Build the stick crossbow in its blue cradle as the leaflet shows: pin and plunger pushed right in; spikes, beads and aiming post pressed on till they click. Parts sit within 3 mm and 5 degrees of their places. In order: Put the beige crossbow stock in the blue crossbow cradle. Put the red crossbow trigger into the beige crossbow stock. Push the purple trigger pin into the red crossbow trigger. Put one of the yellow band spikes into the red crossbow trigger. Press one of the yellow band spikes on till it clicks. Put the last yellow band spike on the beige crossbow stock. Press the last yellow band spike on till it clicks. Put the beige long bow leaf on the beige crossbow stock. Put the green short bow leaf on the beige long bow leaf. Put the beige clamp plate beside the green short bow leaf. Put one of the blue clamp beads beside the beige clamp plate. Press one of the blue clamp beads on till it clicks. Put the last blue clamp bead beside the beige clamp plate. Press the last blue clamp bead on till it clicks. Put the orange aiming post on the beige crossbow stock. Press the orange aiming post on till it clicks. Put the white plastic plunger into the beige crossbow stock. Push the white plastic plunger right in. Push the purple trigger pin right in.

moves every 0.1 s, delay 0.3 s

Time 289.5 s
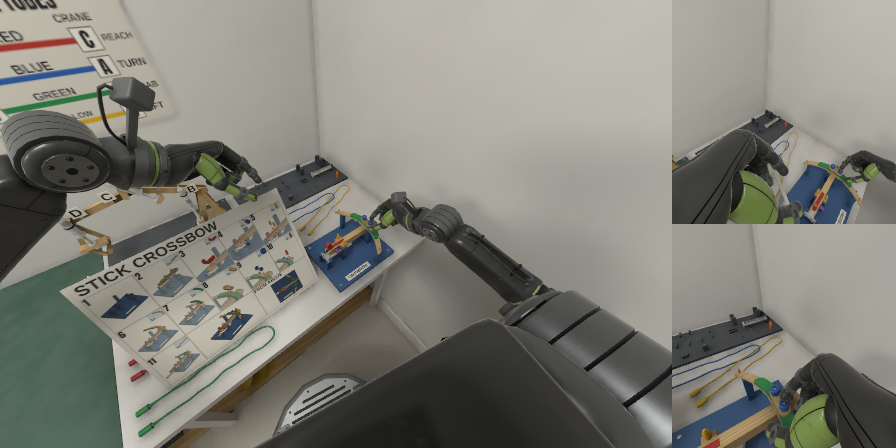C548 R528623360439579512518499598016t515526625i514570626m507544574r490540566l478539560e605603276 L461564331566575506508500400019t515477624i515429626m506457574r490460566l479461560e383564255 E476549

hold
hold
R500499499
R500500499
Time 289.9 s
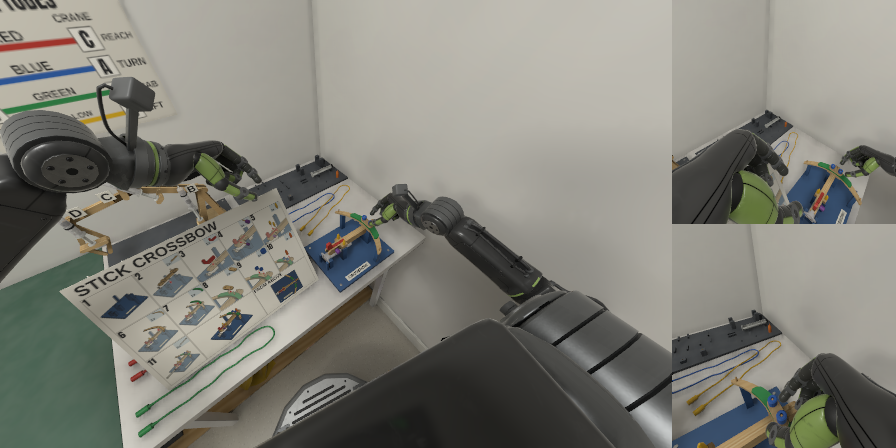C548 R528621362439579511518499598014t515526625i515567625m507544574r490540566l478539560e605602278 L461564331566575506508500400019t515477624i515429626m506457574r490460566l479461560e383564255 E476549

R500500499
R500500499
hold
hold
hold
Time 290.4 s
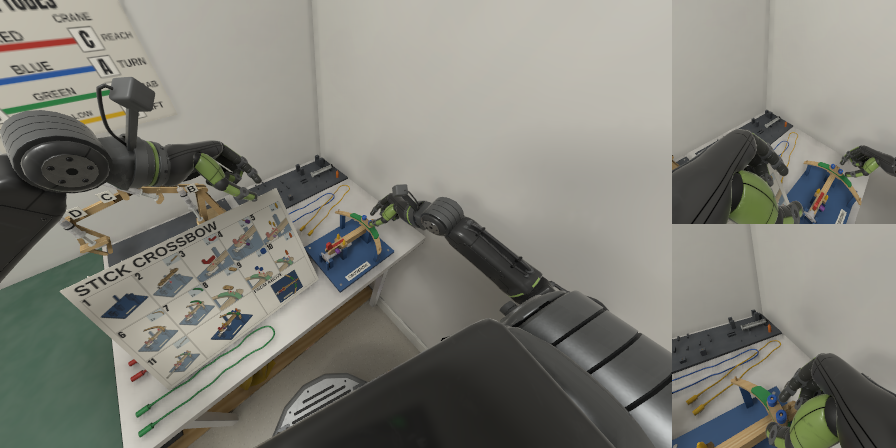C548 R528621362439579512518499598014t515526625i515567625m507544574r490540566l478539560e605602278 L461564331566575506508500400019t515477624i515429626m506457574r490460566l479461560e383564255 E476549

R500496505500502500500
R500492512500506500500
R501487522500512500500
R501483531500516500500
R501482535500517500500
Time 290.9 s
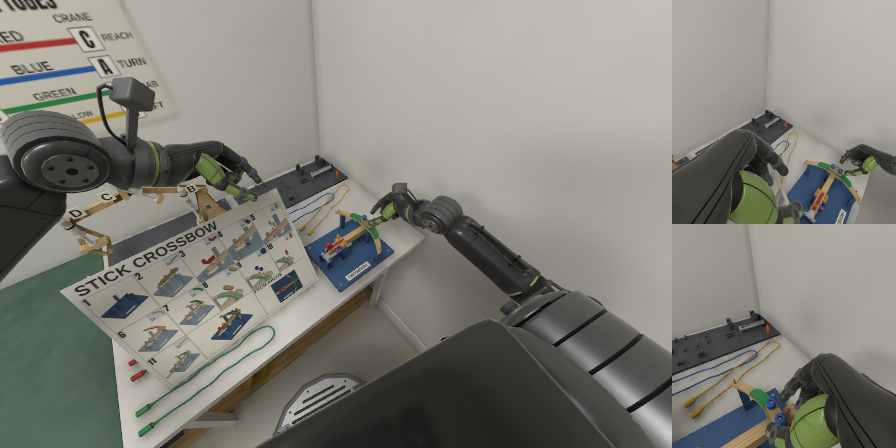C548 R528621364440579513520499598014t515526625i515567625m507544574r490540566l478539560e604602279 L461564331566575506508500400019t515477624i515429626m506457574r490460566l479461560e383564255 E476549

R500482533500517500500
R500486525500513500500
R501490516500509500500
R501494507
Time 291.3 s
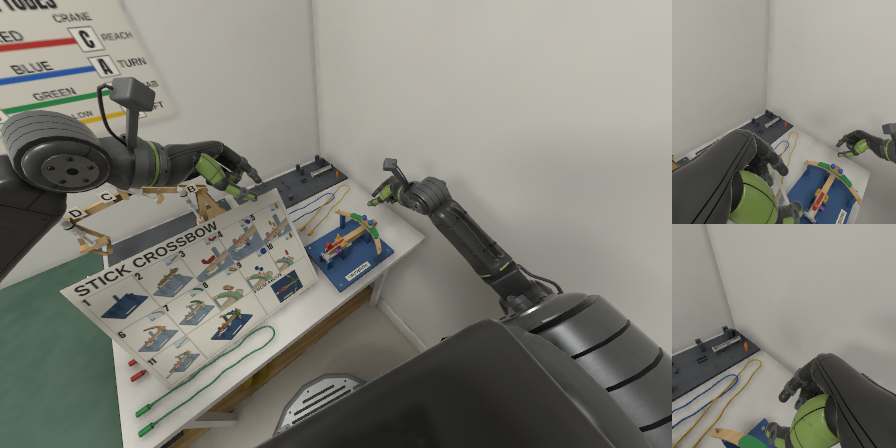C548 R529614379444579526542500591014t515526625i515567625m507544574r490540566l478539560e595606289 L461564331566575506508500400019t515477624i515429626m506457574r490460566l479461560e383564255 E476549

hold
hold
hold
B500500501
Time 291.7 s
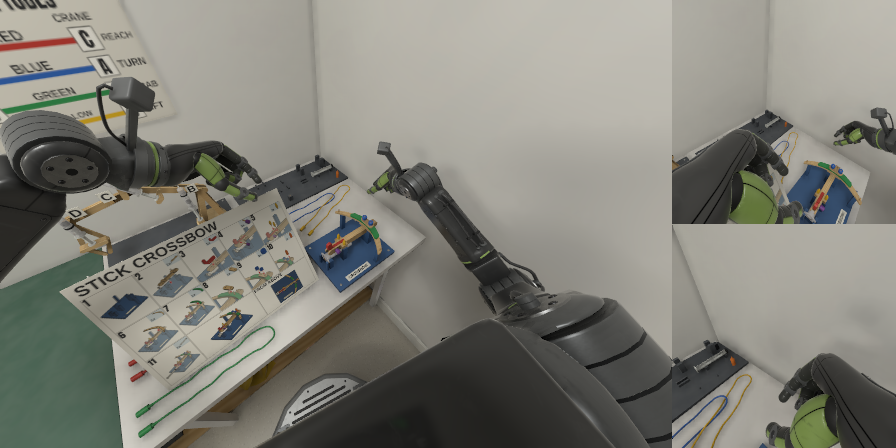C548 R530611385447579532552500586014t515526625i515567625m507544574r490540566l478539560e588607296 L461564331566575506508500400019t515477624i515429626m506457574r490460566l479461560e383564255 E476549

B502499509
B507498524
B511497541
B515495555
B517495563
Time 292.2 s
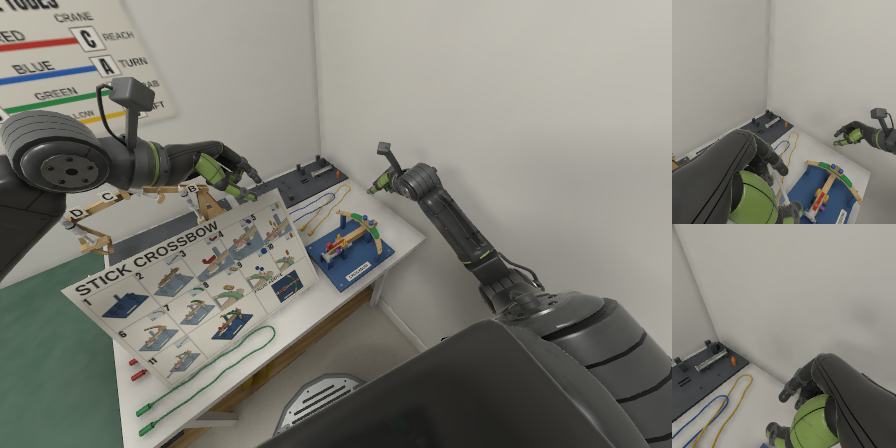C548 R530611385447579532552500586014t515526625i515567625m507544574r490540566l478539560e588607296 L461564331566575506508500400019t515477624i515429626m506457574r490460566l479461560e383564255 E476549

R499499499 B518495566
B517495563
B515495556
B511497544
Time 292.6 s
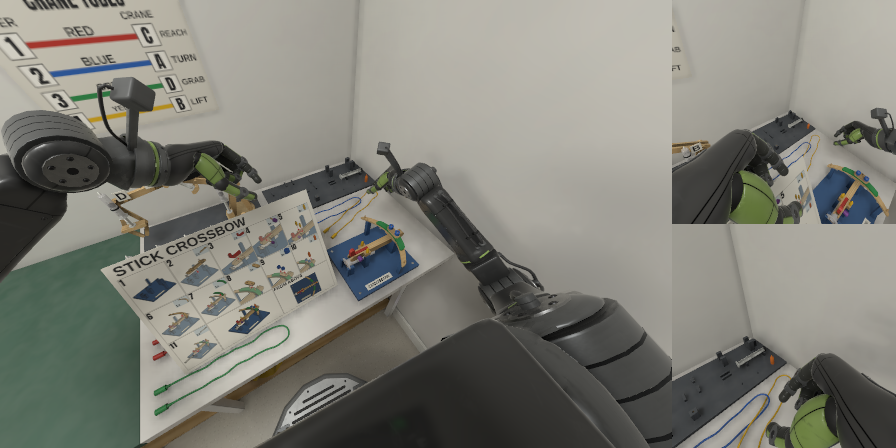C548 R530611385447579532552500586014t515526625i515567625m507544574r490540566l478539560e588607296 L461564331566575506508500400019t515477624i515429626m506457574r490460566l479461560e383564255 E476549

B507498528
hold
hold
R501499499 B500500500
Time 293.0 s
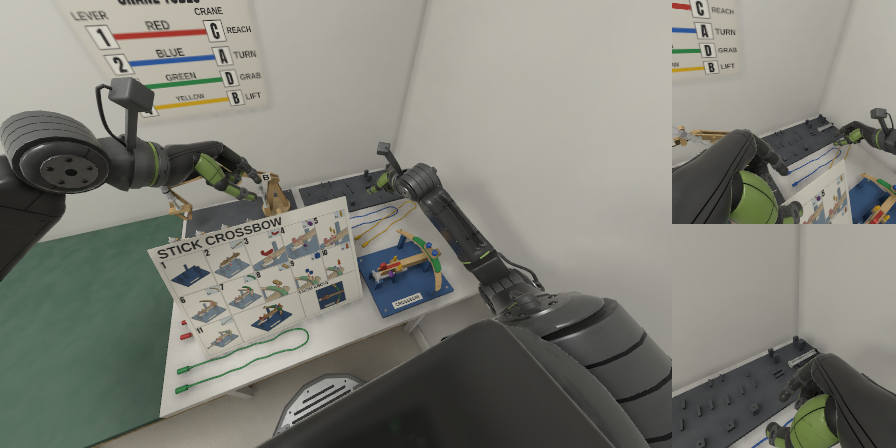C548 R530611385447579532552500586014t515526625i515567625m507544574r490540566l478539560e588607295 L461564331566575505508500400019t515477624i515429626m506457574r490460566l479461560e383564254 E476549

R505500504500503500500
R512502510500506500500
R522505518500510500500
R532507524500514500500
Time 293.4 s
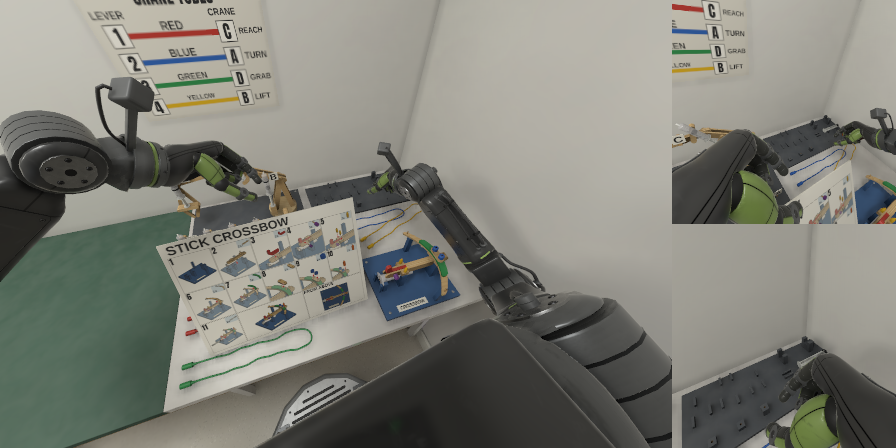C548 R530611385447579532552500586014t515526625i515567625m507544574r490540566l478539560e588607296 L461563331566575506508500400019t515477624i515429626m506457574r490460566l479461560e383564255 E476549

R537507527500516500500
R539508529500517500500e494497510
R539508530500518499500e492495513
R539508529500518499500e490495514
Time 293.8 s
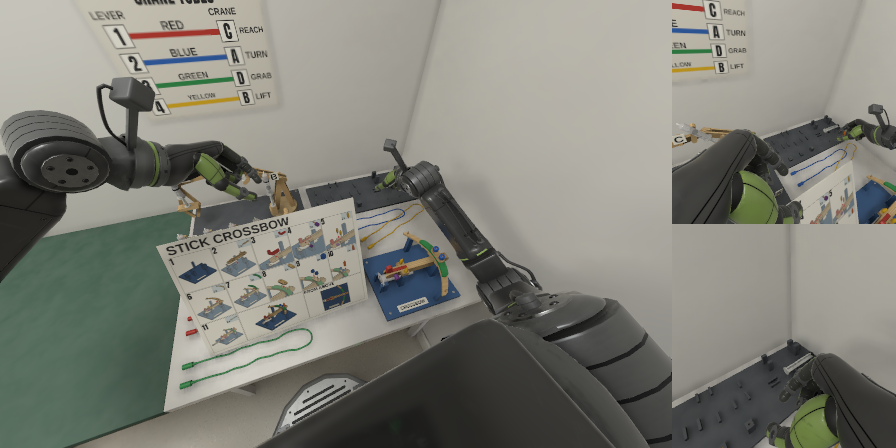C548 R539614393452579539563500577014t515526625i515567625m507544574r490540566l478539560e587607297 L461564331566575506508500400019t515477624i515429626m506457574r490460566l479461560e383564255 E476549

R537512526500518500500
R536517521500518500500
R534524514500518499500
R532530508500518499500
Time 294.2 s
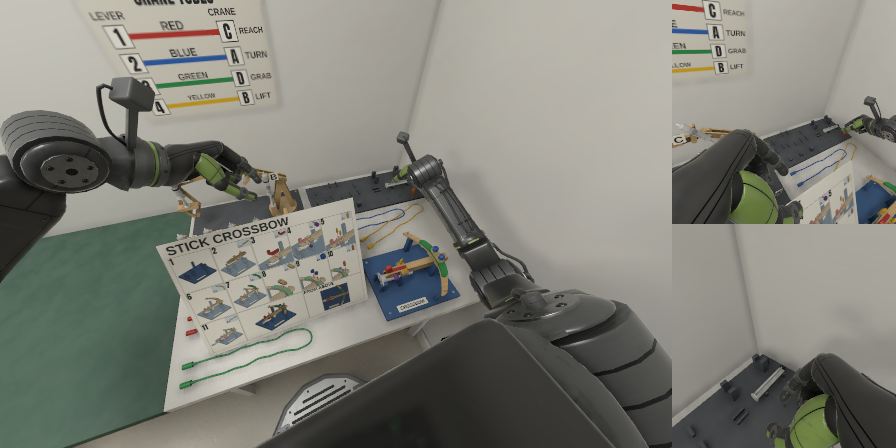C548 R557618407464579549581501559014t515526625i515567625m507544574r490540566l478539560e584605302 L461564331566575506508500400019t515477624i515429626m506457574r490460566l479461560e383564255 E476549

R529532504500518499500
R526531503500517499500
R519524502500513500500
R513515501501509500500
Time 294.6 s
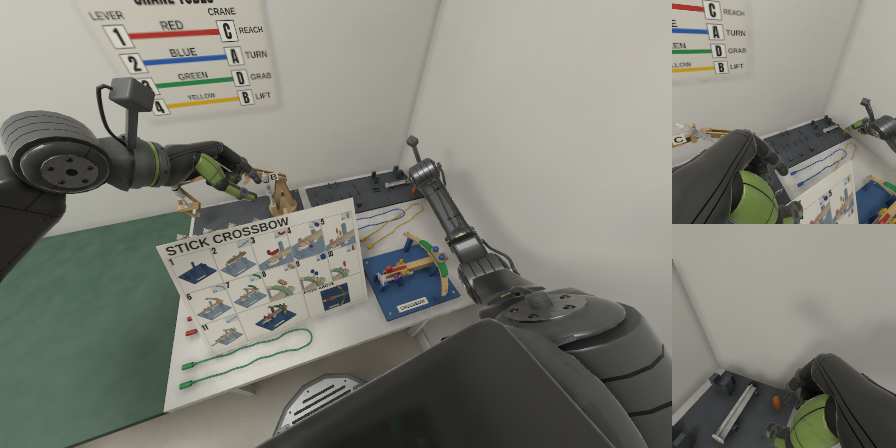C548 R573629414478580556594501535014t515526625i515567625m507544574r490540566l478539560e578606305 L461564331566575506508500400019t515477624i515429626m506457574r490460566l479461560e383564255 E476549

R506506499
hold
hold
hold
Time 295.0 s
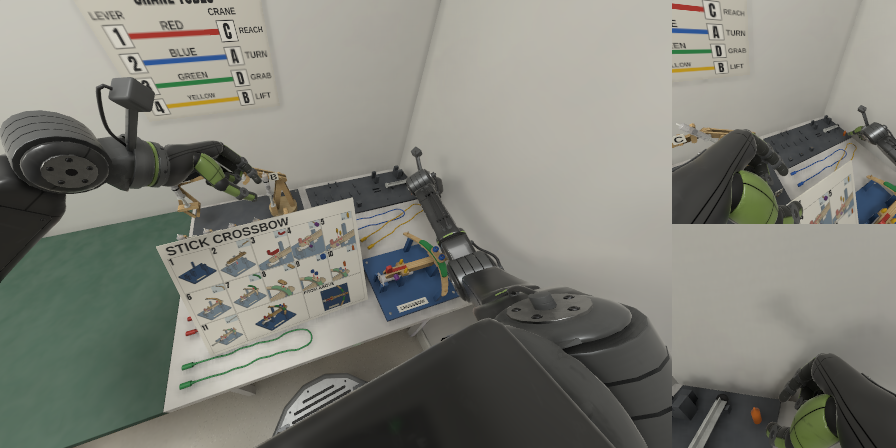C548 R582640416490580559599500516014t515526625i515567625m507544574r490540566l478539560e573607307 L461564331566575506508500400019t515477624i515429626m506457574r490460566l479461560e383564255 E476549

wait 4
R498500503499500500500
R497503507
R496506510499500500500
R496507511498500500500
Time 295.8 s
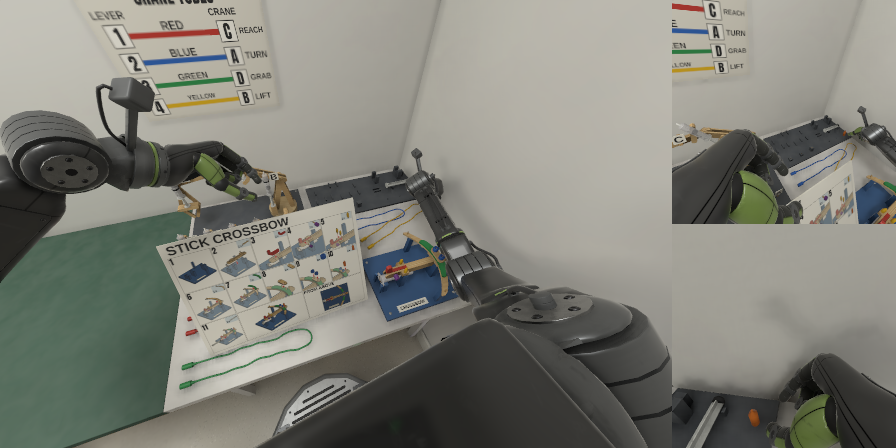C548 R583640416491580560599500515014t515526625i515567625m507544574r490540566l478539560e573607307 L461564331566575506508500400019t515477624i515429626m506457574r490460566l479461560e383564255 E476549

R496506510
R497505507
R498504506
R499504506
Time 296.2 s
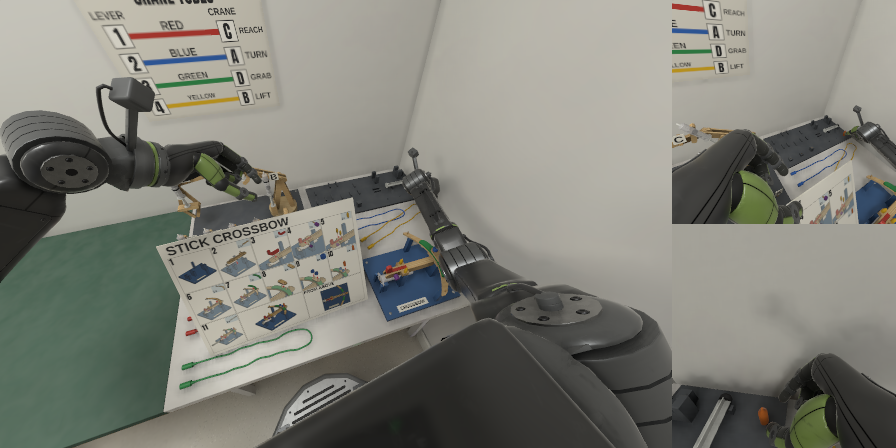C548 R582643420491581558599501515014t515526625i515567625m507544574r490540566l478539560e569604312 L461564331566575506508500400019t515477624i515429626m506457574r490460566l479461560e383564255 E476549

R498503505
R498503503
hold
hold
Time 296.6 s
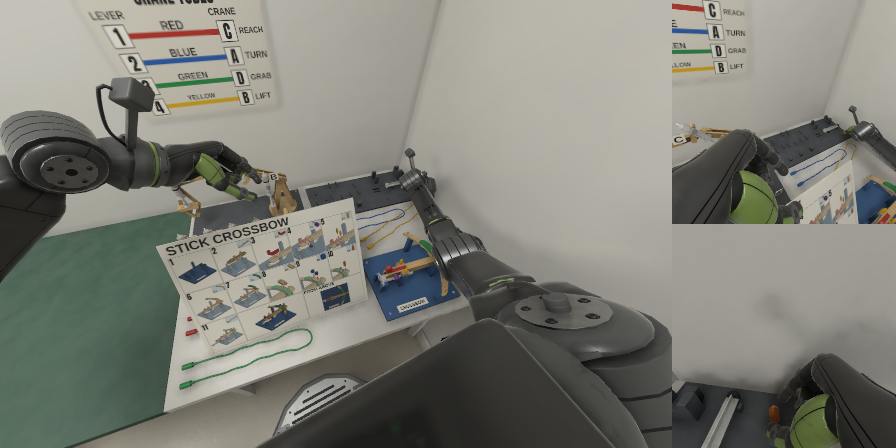C548 R581646424491581557599501515014t515526625i515567625m507544574r490540566l478539560e565601315 L461564331566575506508500400019t515477624i515429626m506457574r490460566l479461560e383564255 E476549

hold
hold
R500498499
hold
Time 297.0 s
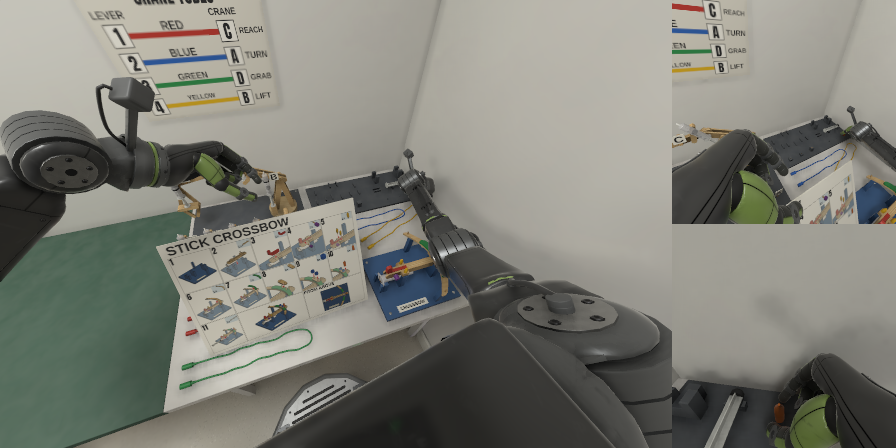C548 R580647425491581558599501515014t515526625i515567625m507544574r490540566l478539560e564600317 L461564331566575506508500400019t515477624i515429626m506457574r490460566l479461560e383564255 E476549

Rt500505500i500496500
R500499499
Rt500505500i500495500
R500498499t499505500i500495500
Rt499505500i500495500
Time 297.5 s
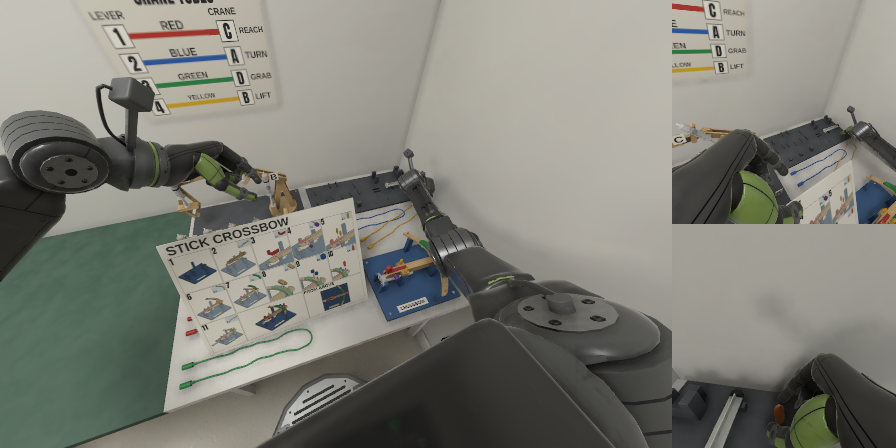C548 R581647425491581557599501515013t515527625i515566625m507544574r490540566l478539560e564599317 L461564331566575506508500400019t515477624i515429626m506457574r490460566l479461560e383564255 E476549

Rt500505500i501495500
Rt500505500i500495500
Rt501504499i501496499
Rt501508497i501492497m500500498r500500497l501500498
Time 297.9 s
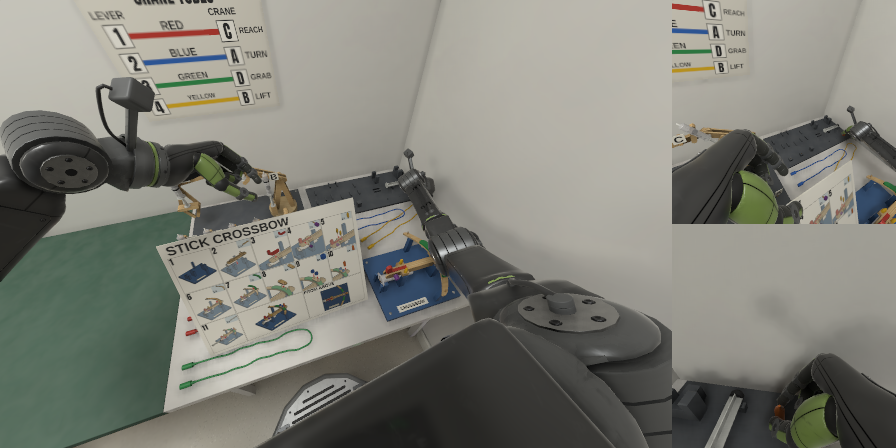C548 R581648425491581557599501515003t515534625i516560626m507544574r490540566l478539560e564599317 L461564331566575506508500400019t515477624i515429626m506457574r490460566l479461560e383564255 E476549

Rt501509496i502491496m500500497
Rt501510497i502490497m500500497r500500497l501501497
Rm500500497r500500497
Rm500500497r500500497l501500497
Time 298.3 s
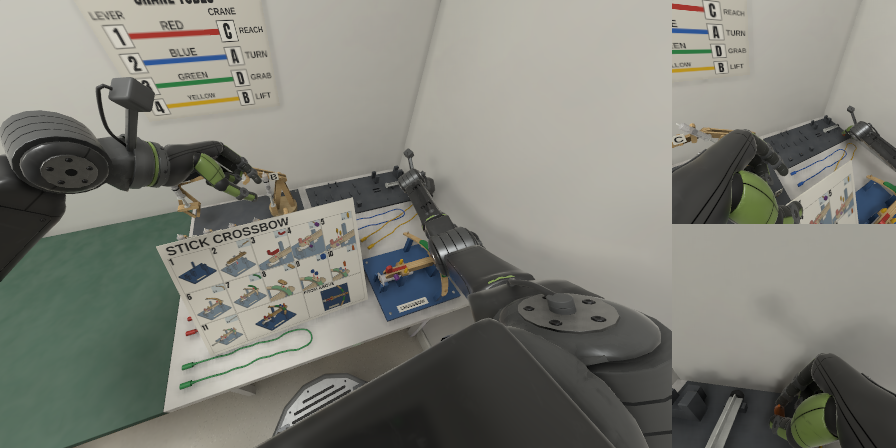C548 R581648425491581557599501515001t515535625i516558626m507544574r490540566l479539559e564599317 L461564331566575506508500400019t515477624i515429626m506457574r490460566l479461560e383564255 E476549

Rm500500497r500500497l500500498
hold
R499497498m500500497r500501497l500500498
R499495498
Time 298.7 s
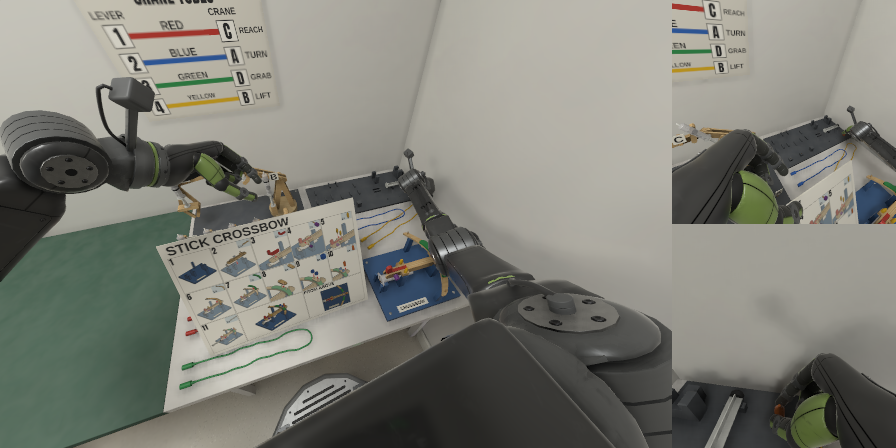C548 R581648425491581557599501515001t515536624i517558626m507544569r490540562l479540556e564599317 L461564331566575506508500400019t515477624i515429626m506457574r490460566l479461560e383564255 E476549

R500490498m500500497r500501497l500501498
R500484497500499500500
R499478493500497500500m500501497r500501499l500501499e514504493
R497475486500493500500e522509485
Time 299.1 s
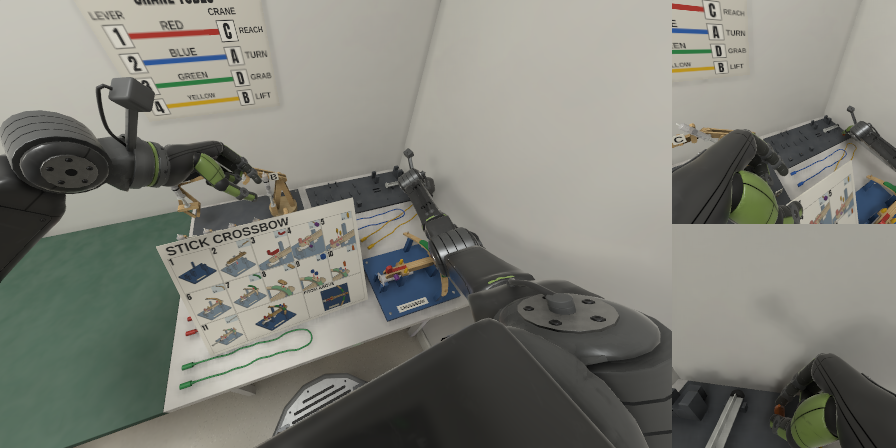C548 R581647425491581558599501515001t515536624i517558626m507544566r490541558l479540553e564599317 L461564331566575506508500400019t515477624i515429626m506457574r490460566l479461560e383564255 E476549

R495473477501489500500e528513476
R493471469501485501500r499501499l500501499e534513470
R491471465500482500500e537508469
R490470464500481500500e537503471
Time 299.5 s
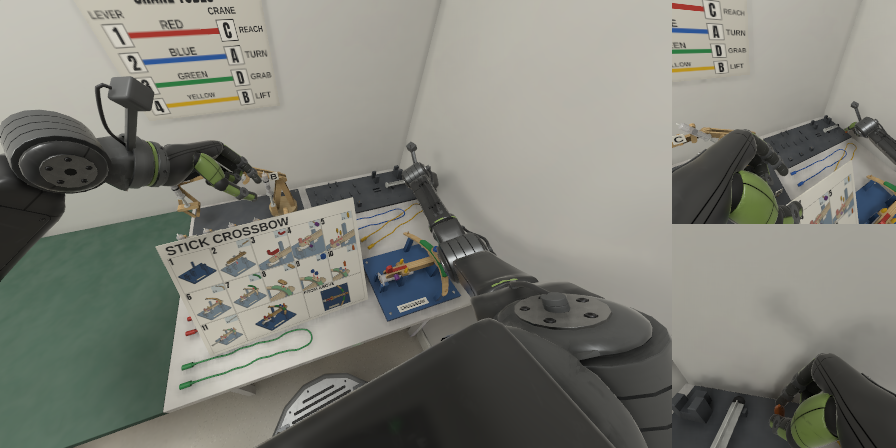C548 R580639422488581557598501520001t515536624i517558626m507545563r490542557l478541552e570602313 L461564331566575505508500400019t515477624i515429626m506457574r490460566l479461560e383564255 E476549

R490470465501481500500e536497472
R490471465501481500500
R490470465500481500500
R491471465500482500500
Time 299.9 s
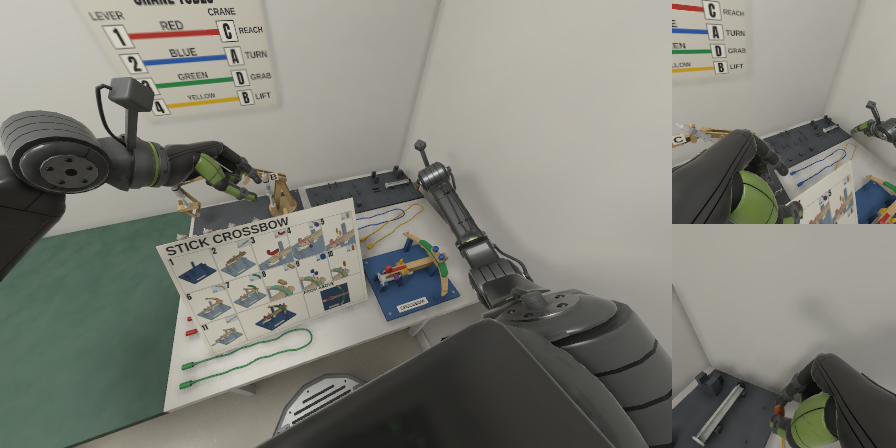C548 R576627409474581553590500543001t515536624i517558626m507545563r490542556l478542551e585606300 L461564331566575506508500400019t515477624i515429626m506457574r490460566l479461560e383564255 E476549

R491471465500482501500
R492473464500481501500
R496480462501481500500
R501491459501482500500
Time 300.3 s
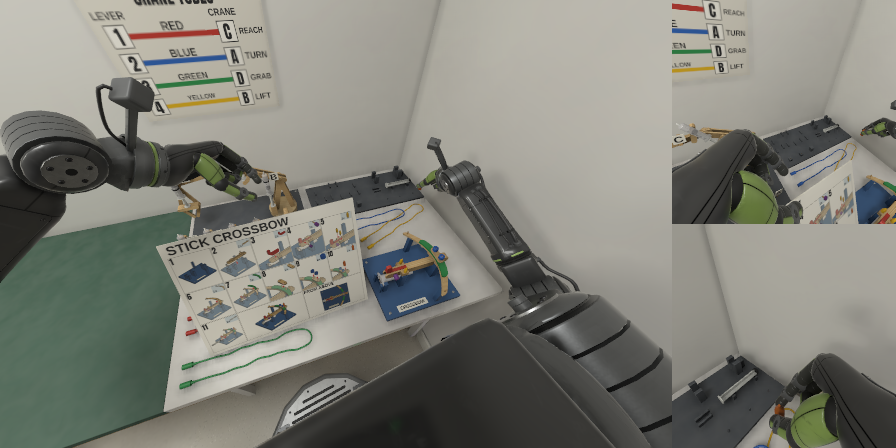C548 R571615394461581545575500566001t515536624i517558626m507545563r489542556l478542551e599602289 L461564331566575506508500400019t515477624i515429626m506457574r490460566l479461560e383564255 E476549

R506501456500482500500
R510509453500482500500t502510497r500501500
R512514452500482500500
R513515451501483500500
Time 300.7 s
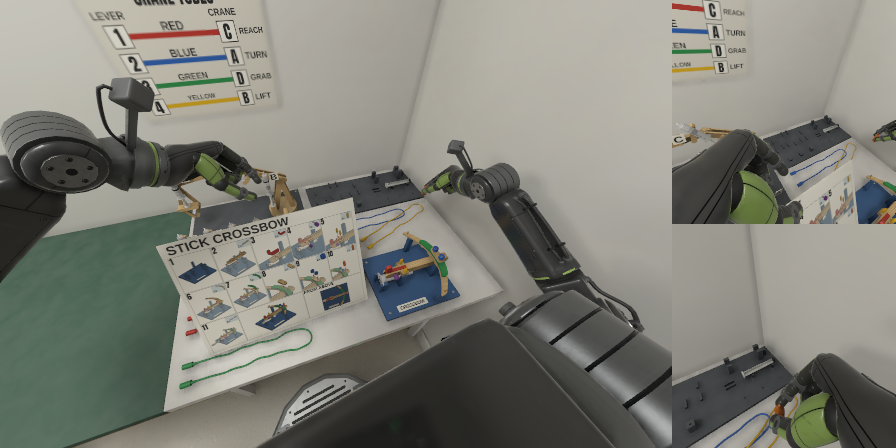C548 R569607377450580533554499584001t515536624i517558626m507545563r489542556l478542551e608599275 L461564331566575506508500400019t515477624i515429626m506457574r490460566l479461560e383564255 E476549

R513514452501483500500
R512515454500483500500
R510516461500486500500
R507518472500490500500
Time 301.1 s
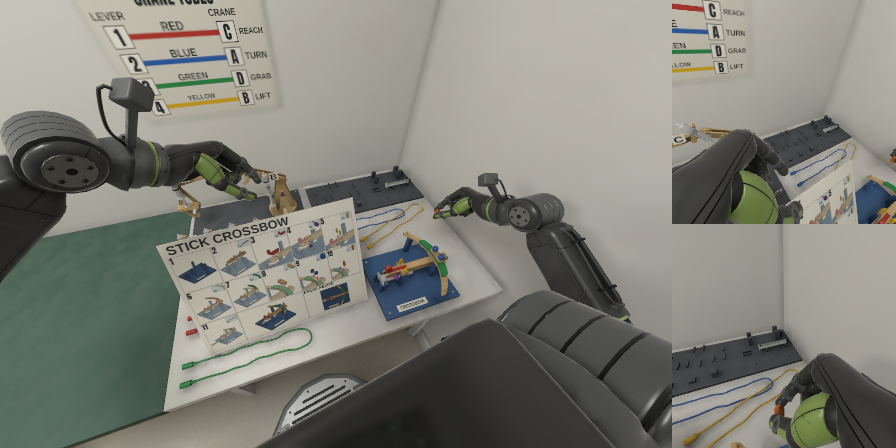C548 R573613357443580519530499595001t515536624i517558626m507545563r490543556l478542551e610600253 L461564331566575506508500400019t515477624i515429626m506457574r490460566l479461560e382564255 E476549

R504516484500494500500
R501512493
R500507498499499500500
R499502499
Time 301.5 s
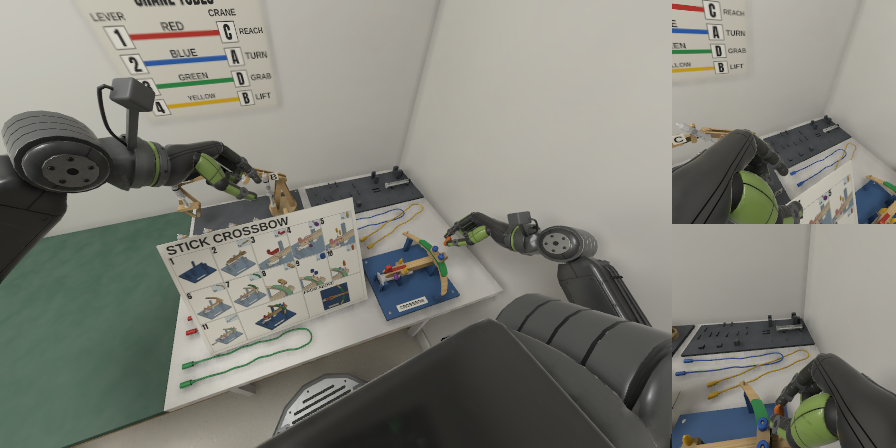C548 R577620340441580508510498599001t515536624i517558626m507545563r490543556l478542551e608599238 L461564331566575506508500400019t515477624i515429626m506457574r490460566l479461560e383564256 E476549

hold
hold
hold
R499500499500500499500
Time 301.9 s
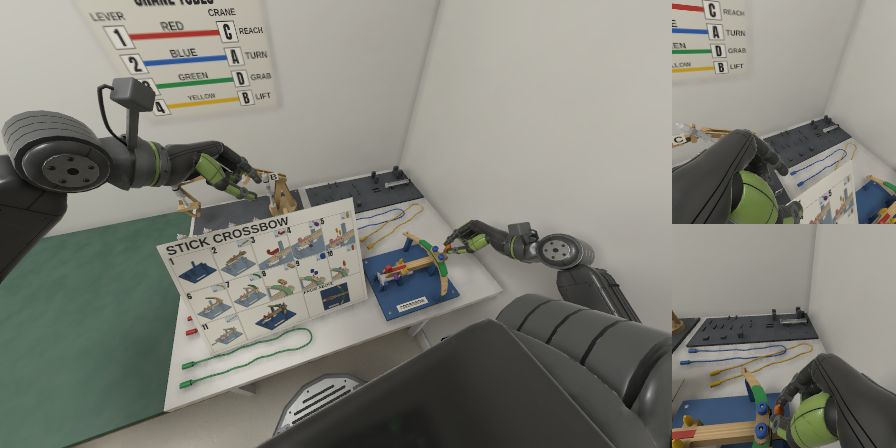C548 R578624338440580506508499600001t515536624i517558626m507545563r490543556l478542551e607600237 L461564331566575506508500400019t515477624i515429626m506457574r490460566l479461560e383564255 E476549

R499502499499500497500
R499504500498500496500
R498503500498500497500
R499501499
R499499499500500499500
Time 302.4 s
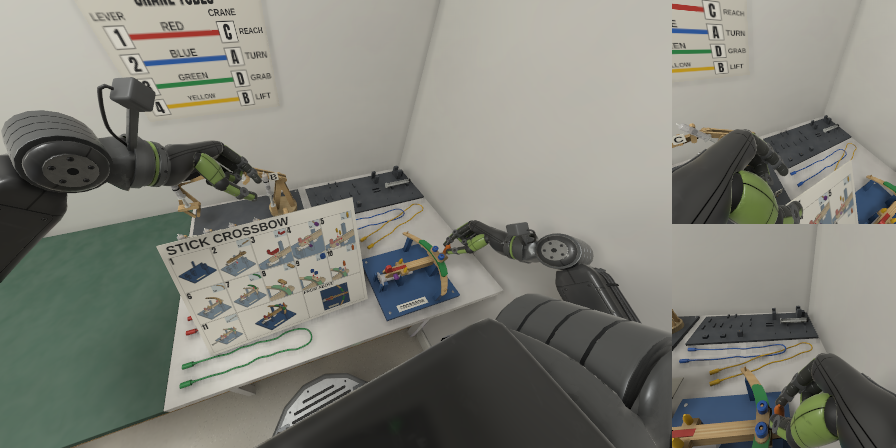C548 R578624338442581505508499600001t515536624i517558626m507545563r490543556l478542551e607600237 L461564331566575506508500400019t515477624i515429626m506457574r490460566l479461560e383564256 E476549

hold
hold
R499500499
R499501499
